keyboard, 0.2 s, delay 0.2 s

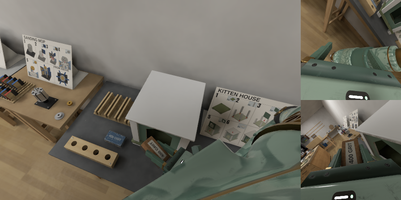R 14 520 197, -78 15 61, 62 35 71, 52. L -352 731 -169, 23 62 75, 91 -40 5, 110. Base. Head -30 51. Camera 1618, 0 78 63, 100 0 0

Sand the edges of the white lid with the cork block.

R> d19 r6 w5 k2 e7 j3 x10
